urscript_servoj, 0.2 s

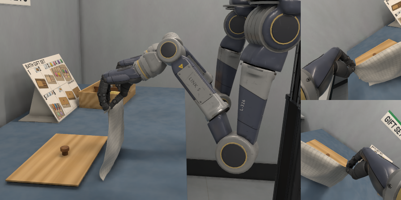R joints 14 15 -35 122 -8 -81 20, 491 -110 232, 34 6 -94, 94 2 34, 0, tips 16 33 123, 21 46 124, 6 48 126, -13 47 122, -28 49 109. L joints 12 15 -34 123 -12 -82 23, 487 108 232, 34 -5 -94, -94 -2 -34, 0, tips 15 -38 123, 22 -48 125, 6 -46 125, -13 -47 122, -27 -49 109. Torso joints 636. Base. Camera 286 958 475, 9 -96 -26, -100 -10 2
servoj([0.2495, 0.2695, -0.6032, 2.1344, -0.1376, -1.4065, 0.3572]) # right
rq_move(255) # right
set_thumb([0.016, 0.033, 0.123]) # right
set_index([0.021, 0.046, 0.124]) # right
set_middle([0.006, 0.048, 0.126]) # right
set_ring([-0.013, 0.047, 0.122]) # right
set_little([-0.028, 0.049, 0.109]) # right
servoj([0.2051, 0.2577, -0.5999, 2.1438, -0.2106, -1.4268, 0.4093]) # left
rq_move(255) # left
set_thumb([0.015, -0.038, 0.123]) # left
set_index([0.022, -0.048, 0.125]) # left
set_middle([0.006, -0.046, 0.125]) # left
set_ring([-0.013, -0.047, 0.122]) # left
set_little([-0.027, -0.049, 0.109]) # left
set_torso([0.636])
set_base([0.000, 0.000, 0.0000])

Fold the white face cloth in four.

servoj([0.2550, 0.2085, -0.6096, 2.1641, -0.1550, -1.4100, 0.3425]) # right
set_thumb([0.019, 0.064, 0.109]) # right
set_index([0.018, 0.028, 0.115]) # right
set_middle([0.005, 0.037, 0.119]) # right
set_ring([-0.013, 0.048, 0.122]) # right
set_little([-0.028, 0.050, 0.109]) # right
servoj([0.2067, 0.1934, -0.6100, 2.1751, -0.2385, -1.4219, 0.3989]) # left
set_thumb([0.020, -0.067, 0.108]) # left
set_index([0.019, -0.029, 0.115]) # left
set_middle([0.005, -0.037, 0.120]) # left
